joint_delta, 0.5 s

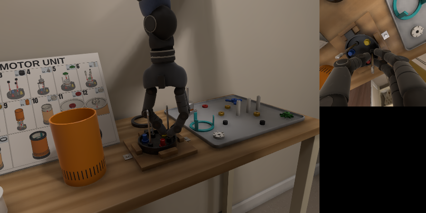R joints 89 24 -120 123 -65 -17 -29, 520 -67 67, -1 -1 -100, -83 -55 2, 4, tips 0 -17 177, 15 12 179, -15 7 177. Torso joints 900. Base. Camera 163 308 307, 68 -66 -32, -71 -70 -7

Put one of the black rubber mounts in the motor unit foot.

R489500497493506488493496t500504499i500494498m500500500 B500500500
